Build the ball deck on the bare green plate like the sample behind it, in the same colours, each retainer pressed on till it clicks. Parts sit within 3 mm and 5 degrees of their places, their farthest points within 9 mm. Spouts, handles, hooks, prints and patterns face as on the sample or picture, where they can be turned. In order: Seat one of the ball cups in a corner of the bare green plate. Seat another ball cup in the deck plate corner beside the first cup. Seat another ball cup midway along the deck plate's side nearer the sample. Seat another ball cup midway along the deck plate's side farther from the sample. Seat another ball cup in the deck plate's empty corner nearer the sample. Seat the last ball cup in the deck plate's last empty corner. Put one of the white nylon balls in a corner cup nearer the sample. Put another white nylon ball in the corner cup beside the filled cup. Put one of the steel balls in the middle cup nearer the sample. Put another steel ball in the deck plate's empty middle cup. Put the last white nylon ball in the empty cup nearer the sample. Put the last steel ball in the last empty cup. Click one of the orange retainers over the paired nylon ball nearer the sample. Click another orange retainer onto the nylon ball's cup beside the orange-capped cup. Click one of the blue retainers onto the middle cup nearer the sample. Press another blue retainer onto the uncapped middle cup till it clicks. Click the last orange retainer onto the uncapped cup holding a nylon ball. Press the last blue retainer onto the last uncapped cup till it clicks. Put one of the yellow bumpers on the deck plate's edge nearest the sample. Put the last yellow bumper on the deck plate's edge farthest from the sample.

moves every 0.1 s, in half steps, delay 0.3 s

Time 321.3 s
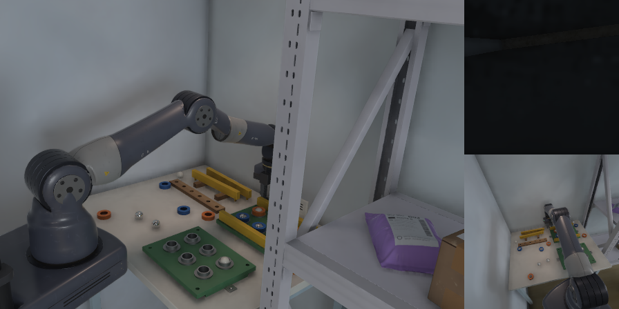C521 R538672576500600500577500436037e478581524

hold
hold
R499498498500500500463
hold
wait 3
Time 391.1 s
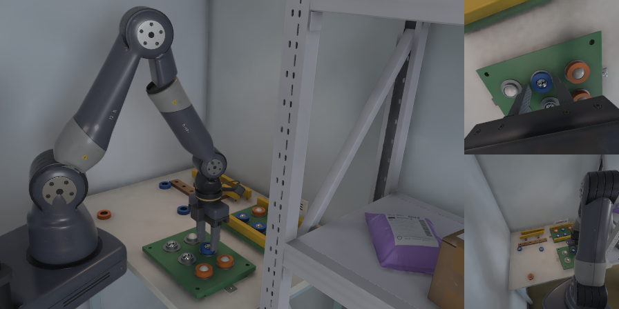C521 R491664499501600500565500424045e457529486

hold
hold
hold
R500506500
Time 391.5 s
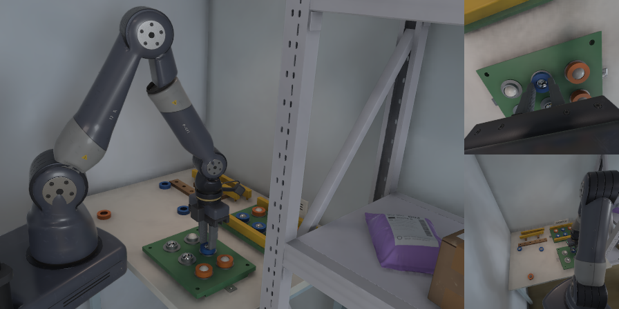C521 R491664500500600500565500424027e457529486

R500520500
R502524499
R502528499
R500532500
hold
R500524500
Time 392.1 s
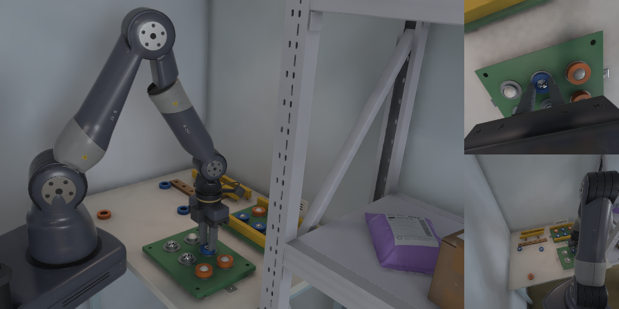C521 R491665500501600500565500424026e458530486

R500512500
R500504500
hold
hold
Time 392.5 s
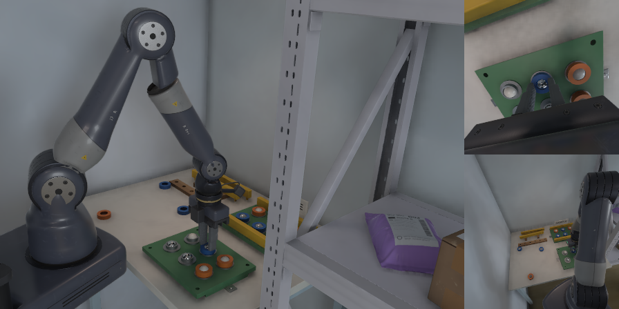C521 R491665500500600500565500424026e458530486

R497480509502500499525
R491460526
R479466555
R471486579
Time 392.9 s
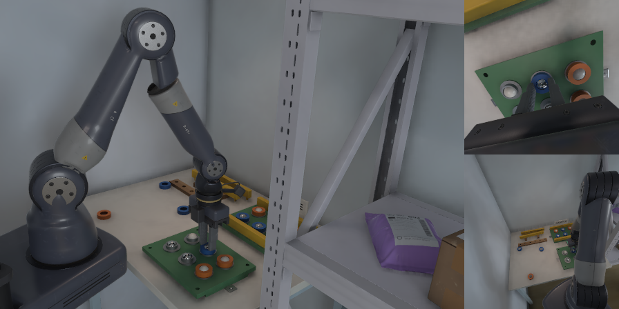C521 R491664500500600500565500424026e458530486

R469496593
R467498594500500500500
R465500595
R466500593
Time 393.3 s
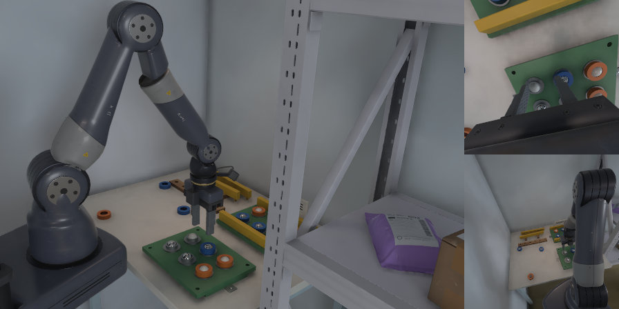C521 R486659513501600500565500424051e450527490

R467500594
R467500592
R466504593
R467510592
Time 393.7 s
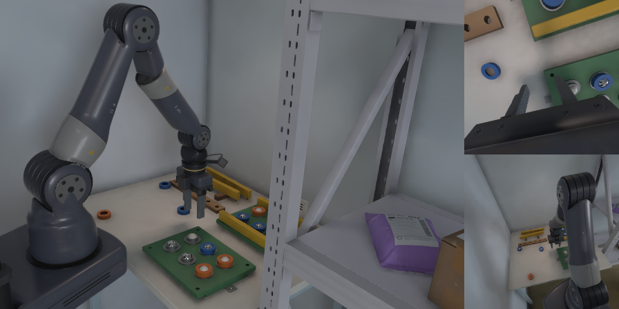C521 R479658534501600500565499424051e446529500

R471520579
R478528558
R488526532
R496516512
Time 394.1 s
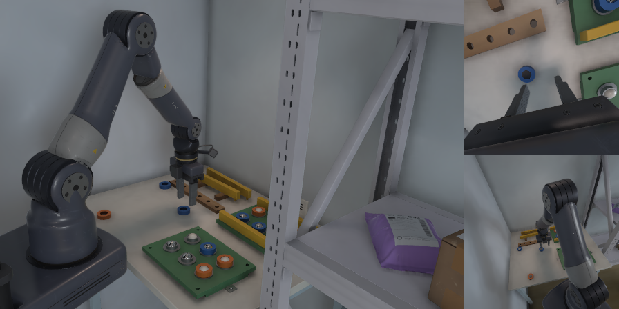C521 R471660554501600500565499424051e443533512

R500506500
hold
hold
hold
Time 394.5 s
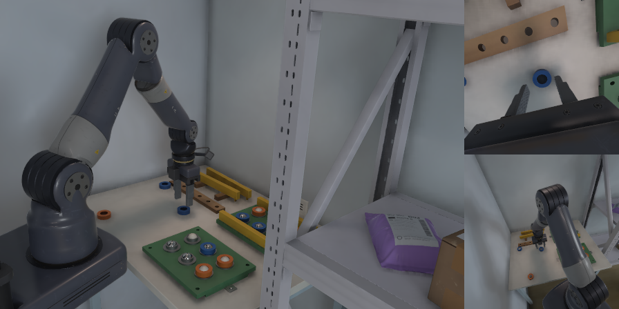C521 R469665561501600500565499424051e443538519

hold
R500520500
R502538499
R502538499
R501526497
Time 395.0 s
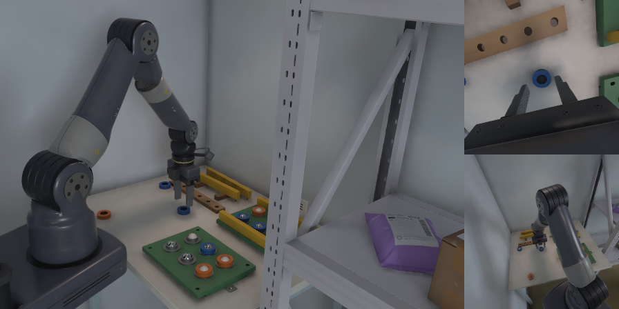C521 R469665561501600500565500424051e443538519

R499512498
hold
hold
hold
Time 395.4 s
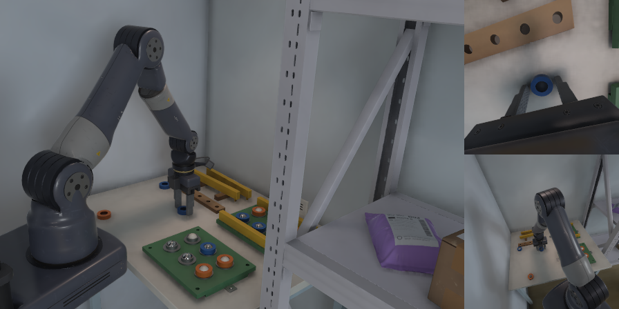C521 R469673561501600500565499424051e446542523

hold
R499500498500500500460
R499500498500500500460
R501498497500500500460
R501498497500500500460
R501494497
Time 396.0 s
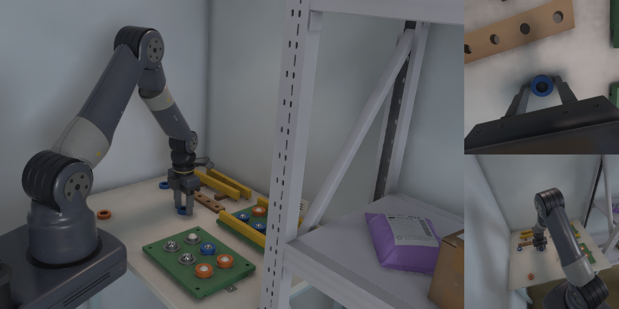C521 R469673561501600500565499424049e446542523

R501474497
R502448492
R504436466
R505438439
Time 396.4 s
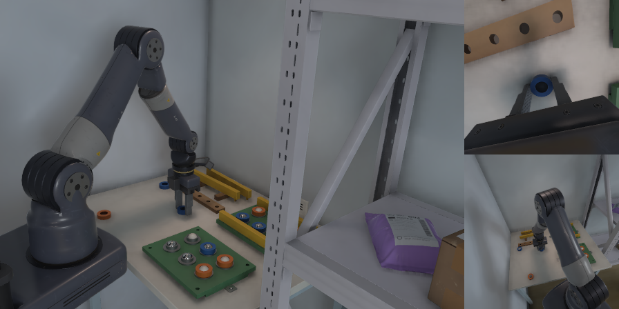C521 R469673561501600500565499424040e446542523

R509456417
R511476406
R513490400
R513496400
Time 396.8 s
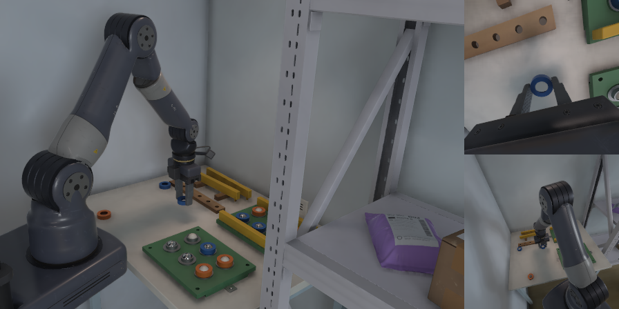C521 R470660554501600500565500424040e442533513

R513500400
R513500397
R514500399
R513500400
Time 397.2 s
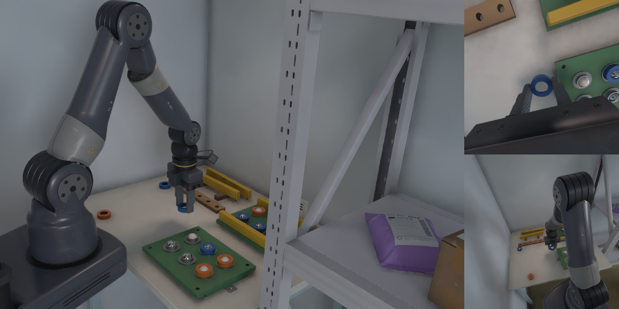C521 R473657533501600500565500424040e442527500

R513500400
R513502400
R512510410
R509516424
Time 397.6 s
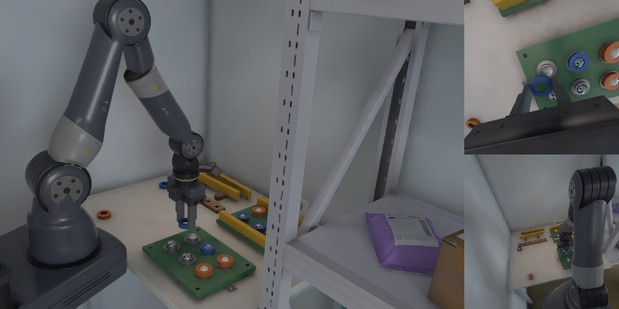C521 R475657513501600501565500424040e444524489

R507516452
R503514479
R501508494
hold
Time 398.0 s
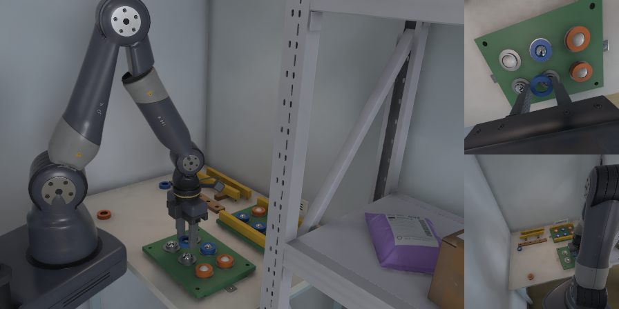C521 R478659491501600501565500424040e447523480

hold
R500512500511500491500
R500520500517500482500
R498516497512500485500
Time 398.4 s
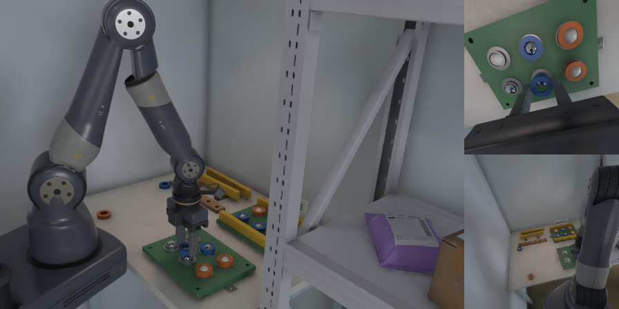C521 R478661489501600500565500424040e449524479

R499510498
R503506501498500501500
R504504502496500505500
R499508503491500511500
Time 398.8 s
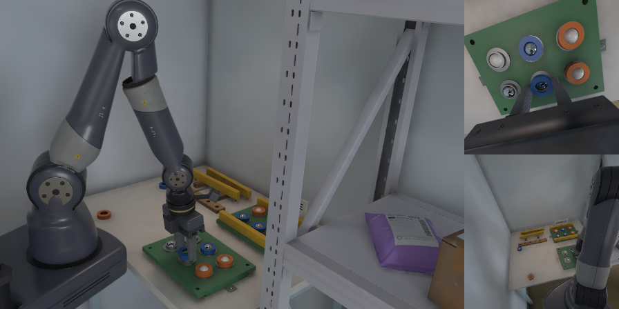C521 R478664489510599508565500424040e451525478

R500512500487500516500
R500508500491500511500
R500502500
hold
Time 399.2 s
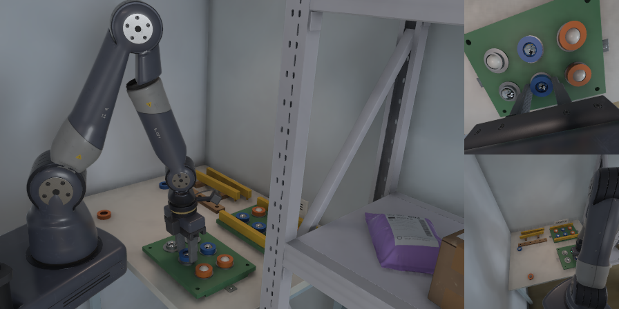C521 R479665489507600506565500424040e453526480

hold
hold
R499502498500500500510
R499502498500500500505
hold
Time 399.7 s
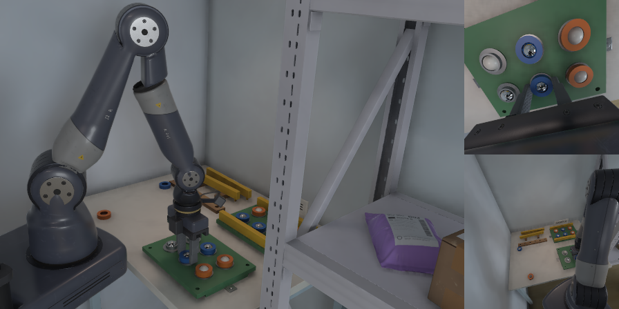C521 R479667489501600500565500424040e455527481

R500498500
R500496500
R500486500
R499478498
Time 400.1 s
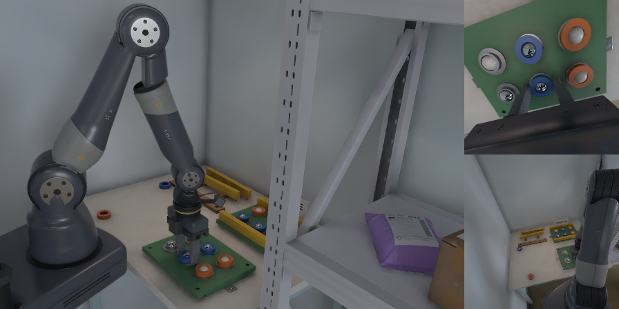C521 R479667489501600500565500424045e456527481

R499484498
hold
hold
R500500500500500500482
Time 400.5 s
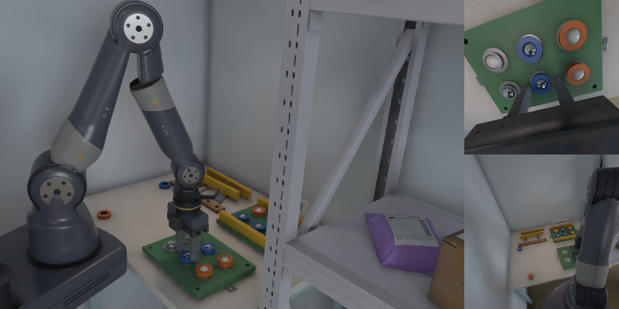C521 R479664489501600500565500424045e453526480

hold
hold
hold
R500502500
R500512500
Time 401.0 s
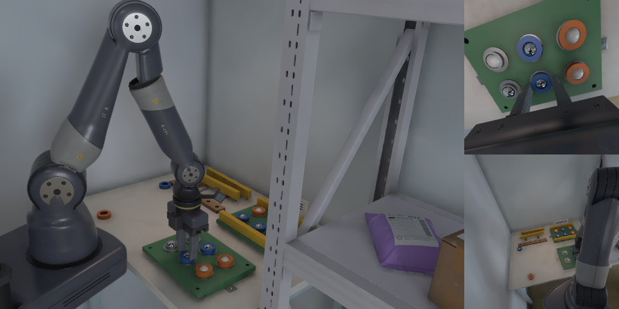C521 R479664489501600500565500424040e452525480

R500522500
R500526500
R500532500
hold
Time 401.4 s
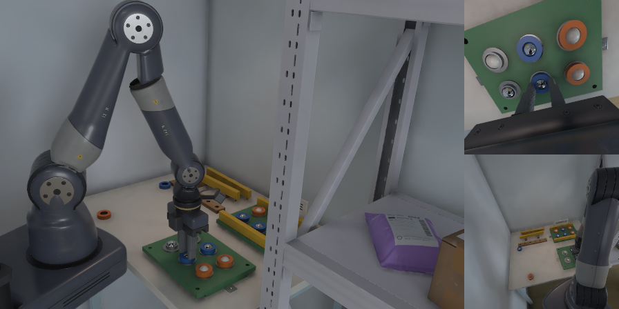C521 R479665489501600500565500424027e453526480

R503500501
hold
hold
hold
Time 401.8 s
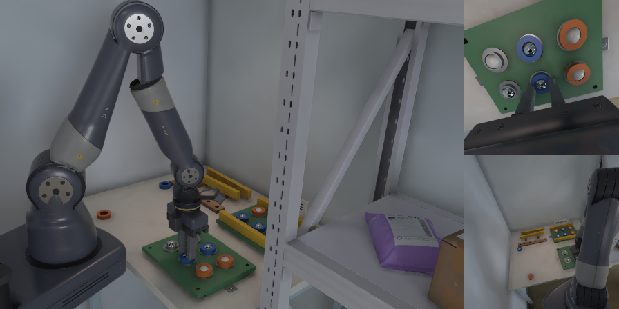C521 R479665489501600501565500424027e453526480

hold
R487478509500500500525
R474458522
R453458541
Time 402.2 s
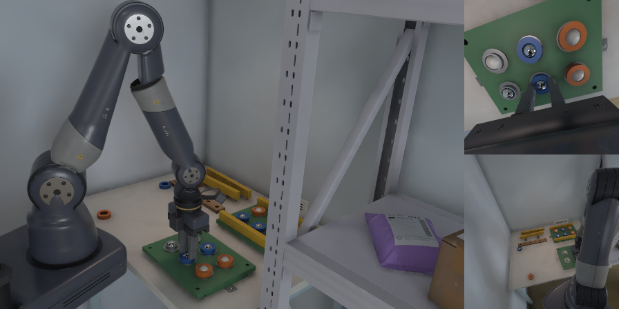C521 R479665489500600500565500424027e453526480

R434470559
R420484568
R419494569
R420500571
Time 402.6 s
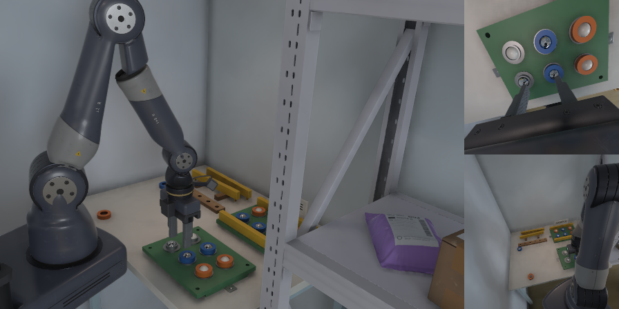C521 R473658494501600500565500424051e443522481

R420500571
R420500571
R419500569
R418500572
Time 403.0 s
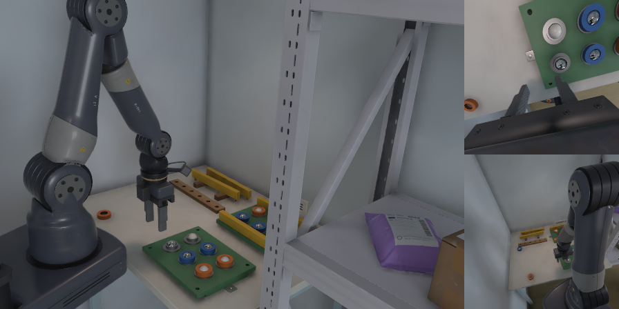C521 R454656511501600500565499424052e432519487

R420500571
R420500571
R420502571
R421508570
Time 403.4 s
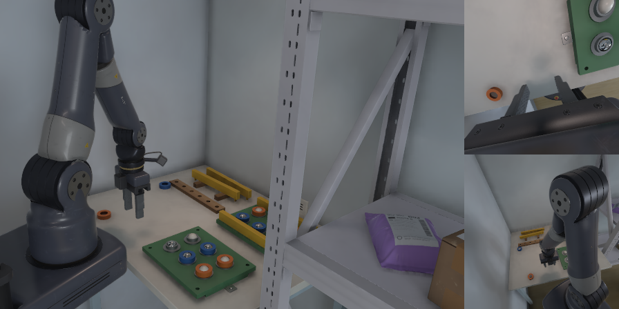C521 R436656526501600499565499424052e424520494

R424516566
R436530555
R451540542
R475534524
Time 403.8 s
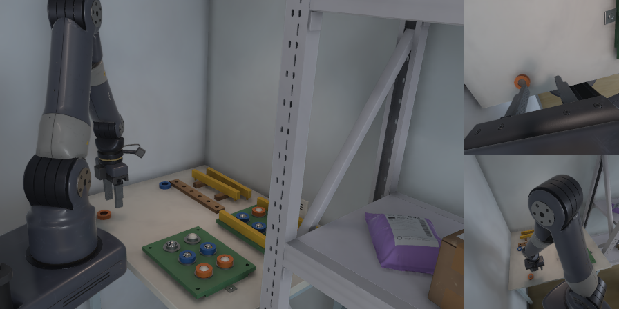C521 R421657539502600499565499424052e416522503

R491522508
R500510500
R502502499501500502500
hold
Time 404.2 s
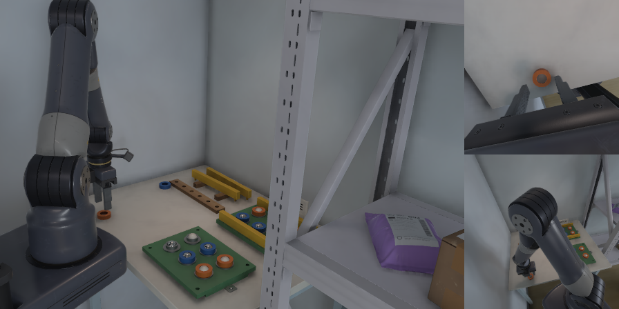C521 R410665548501600500565499424052e411528514

hold
R502518496
R502536496
R502534496
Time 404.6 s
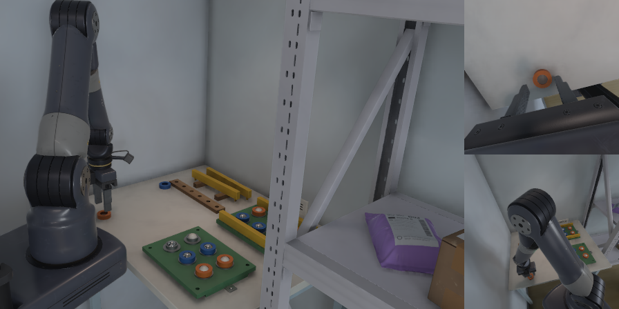C521 R410665548500600500565500424052e411529516

R502524499
R502512499
hold
hold
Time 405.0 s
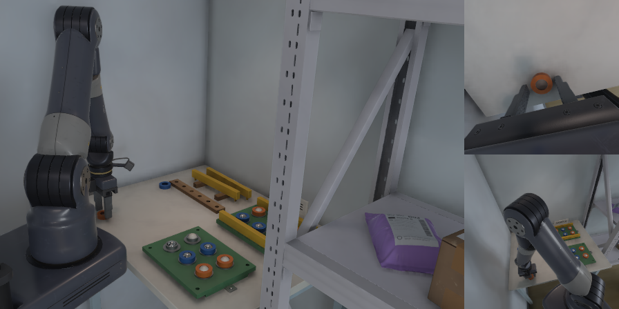C521 R410671548500600500565500424052e411532521

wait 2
R501498497500500500460
R501498497500500500460
R502500499500500500460
R500500500500500500460
R500500500500500500490
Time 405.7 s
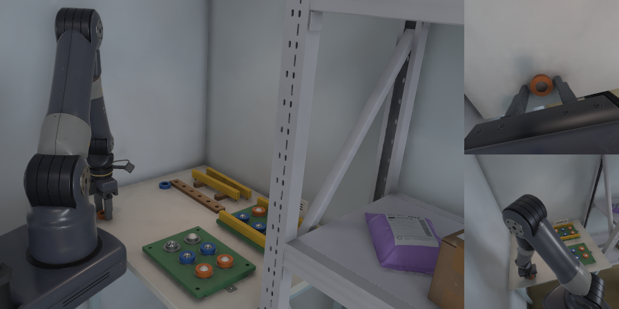C521 R411673548500600500565500424052e411533522

R501500497500500500490
R503484498500500500490
R505458497
R521440488
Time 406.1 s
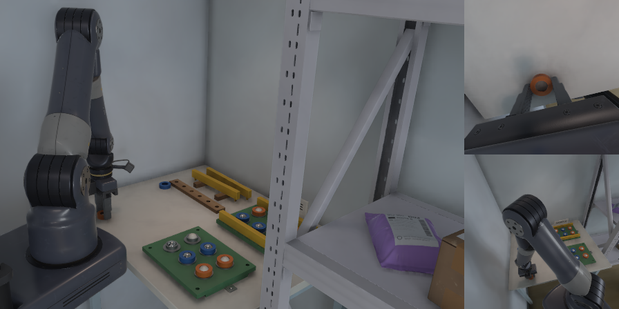C521 R411673548501600500565500424040e411533523

R549436472
R573448461
R587470454
R593488452
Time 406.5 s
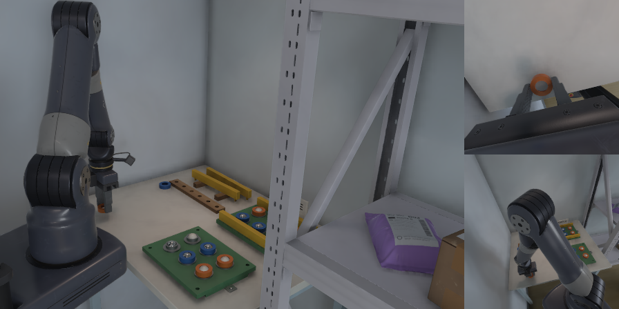C521 R412665547501600500565500424040e412528515

R595496451
R596500450
R596500450
R595500451
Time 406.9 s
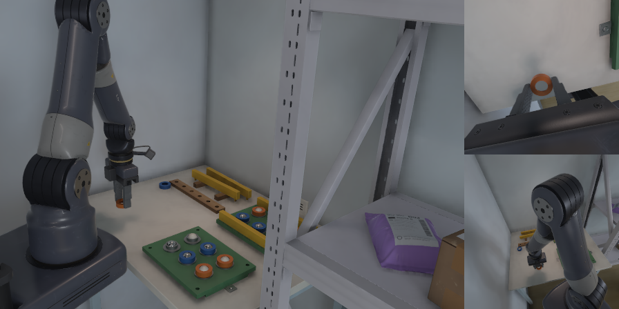C521 R430657538500600500565500424040e421523503

R596500450
R596502450
R596504450
R590508452
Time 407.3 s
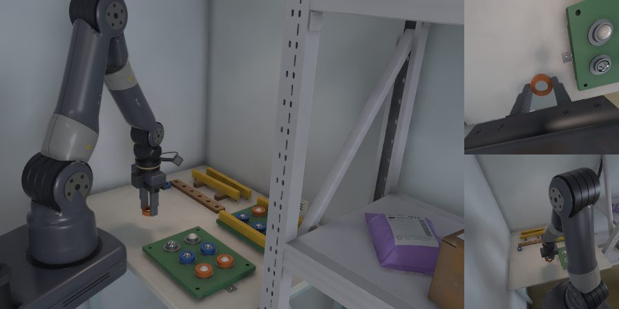C521 R448657529500600500565501424040e431522497

R582512457
R561516469
R532518483
R511512495
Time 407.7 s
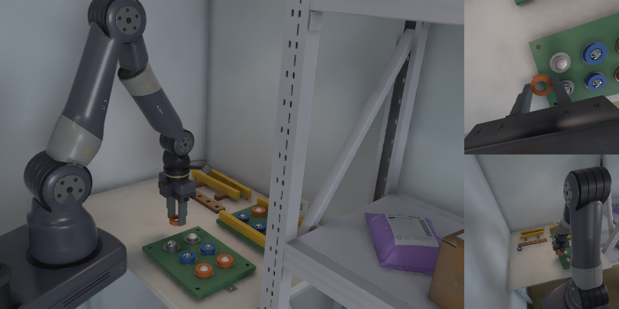C521 R471658517500600501565501424040e442524492

R504506499
hold
hold
hold
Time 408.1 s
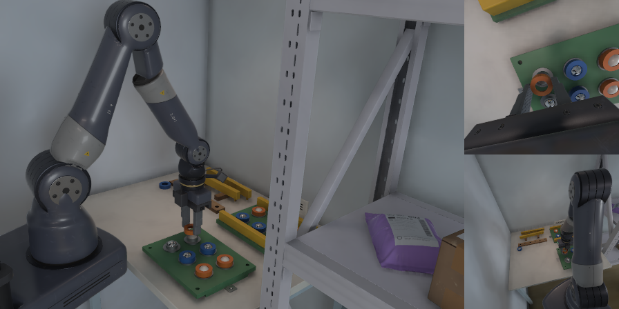C521 R479661513500600500565500424040e449527492

R498508497509500489500
R498514494517500482500
R498512494512500485500
R501508497
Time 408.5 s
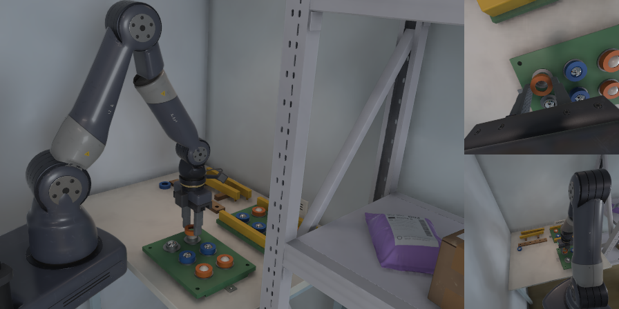C521 R480662513501600501565500424040e449527492

R501506502498500501500
R502504503496500505500
R503508501491500511500
R499512498487500516500
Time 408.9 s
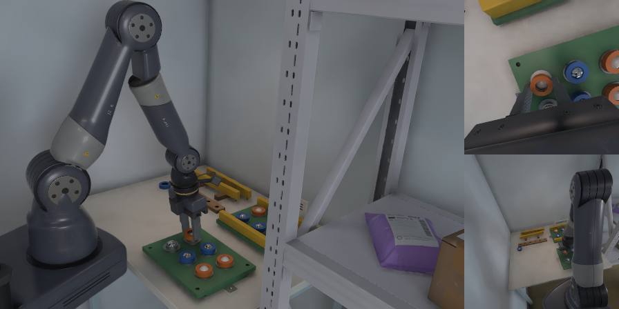C521 R479664512510599508565500424040e449527491

R500508500491500511500
R500502500
hold
hold
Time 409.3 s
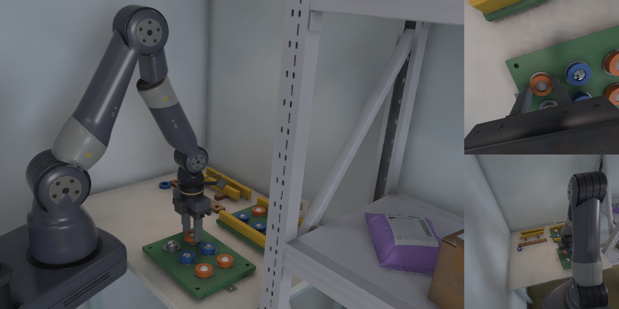C521 R480666512501600501565500424040e452529494

R499500498500500500510
R499500498500500500505
hold
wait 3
R500494500
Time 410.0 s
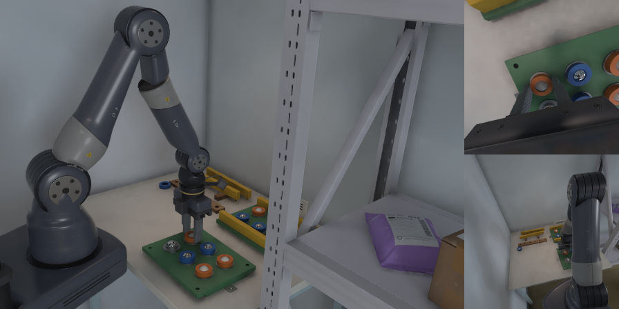C521 R480666512501600500565500424040e453529494

R500484500
R500482500
R500490500
hold
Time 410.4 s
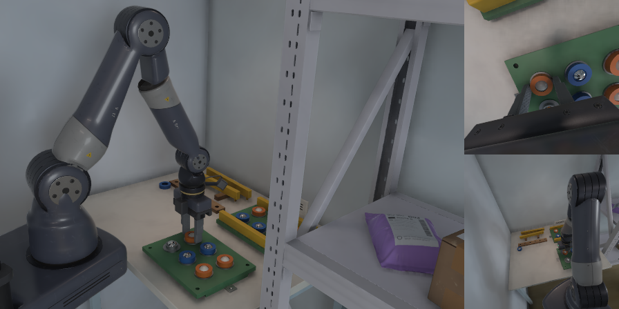C521 R480666512501600500565500424045e453529494

hold
R499500498500500500482
hold
hold
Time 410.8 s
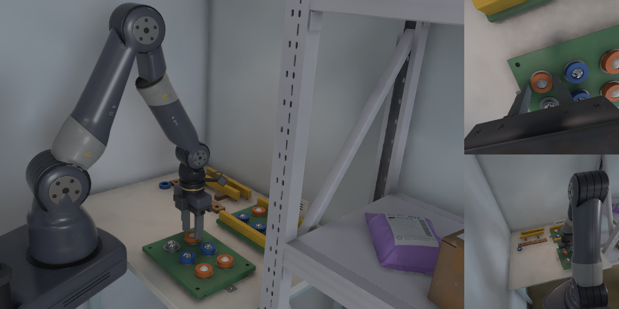C521 R480664512501600500565500424045e451528493

hold
R500500500
R500512500
R500524500
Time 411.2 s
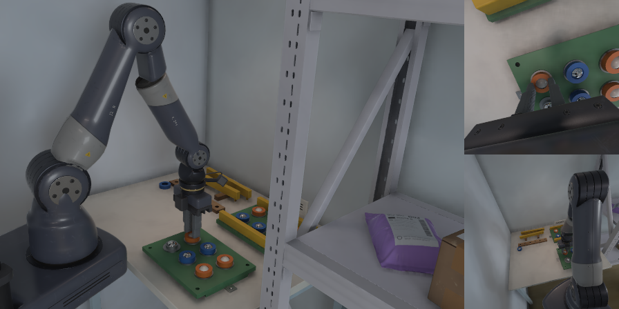C521 R480664512501600500565500424027e451528493

R500524500
R500530500
hold
hold
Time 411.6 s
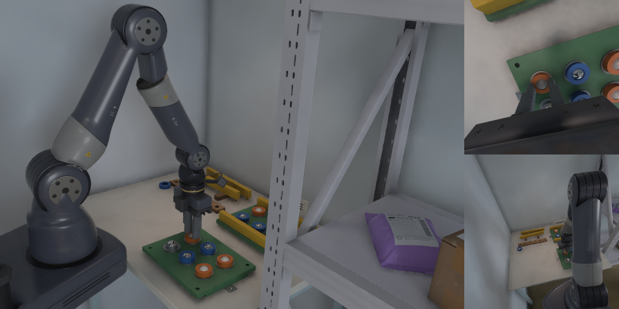C521 R480665512501600500565500424027e452529494

R499518498
R499506498
R499502498
hold
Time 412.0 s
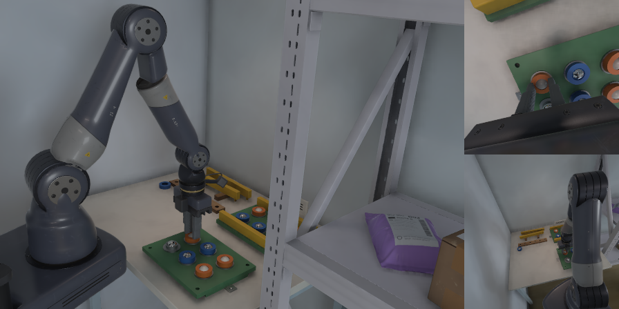C521 R480665512501600500565500424027e452529494

hold
R494478513500500500525
R487456535
R479456565
R471472589
